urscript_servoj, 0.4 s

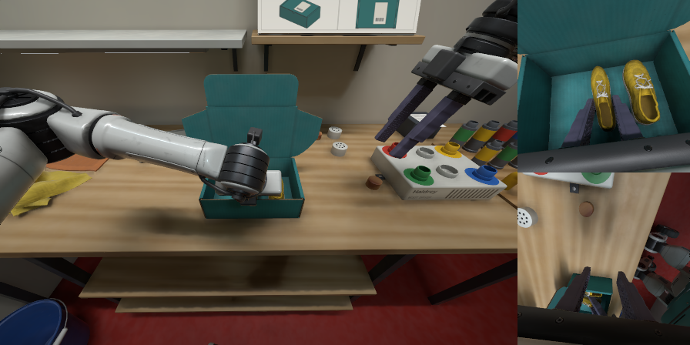R joints 127 40 -117 74 -46 90 -69, 511 -219 1001, -4 31 -95, -99 -15 0, 50. L joints 97 25 -100 119 -122 89 104, 488 80 828, 57 8 -82, 14 -99 -1, 34. Torso joints 233. Base. Head 8 42. Camera 153 12 1209, 74 10 -67, 14 -99 0
servoj([2.2243, 0.6930, -2.0389, 1.2853, -0.8045, 1.5754, -1.1957]) # right
rq_move(156) # right
servoj([1.6870, 0.4397, -1.7456, 2.0739, -2.1344, 1.5510, 1.8144]) # left
rq_move(187) # left
set_torso([0.233])
set_base([0.000, 0.000, 0.0000])
set_head([0.1401, 0.7322])

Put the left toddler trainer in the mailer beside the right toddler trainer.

servoj([1.6855, 0.4462, -1.7447, 2.0779, -2.1374, 1.5468, 1.8151]) # left
rq_move(143) # left
set_base([0.000, 0.000, 0.0001])
